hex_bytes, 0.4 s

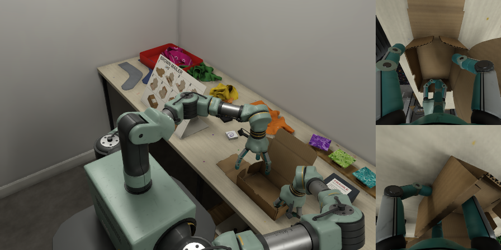R 412 968 675, -5 98 18, -59 -17 79, 5, tips 0 -22 131, 3 -1 133, -7 0 132. L 311 872 822, 12 99 -8, 39 3 92, 102, tips 0 39 147, 68 -40 147, -51 -30 152. Base. Camera 984, 2 63 77, 100 -3 0

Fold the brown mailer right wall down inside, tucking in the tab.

7F480B808800800800E2780080080080080080080080080085A8BA7C67CD8A165036B8008008008B879079484081F7F2800800800
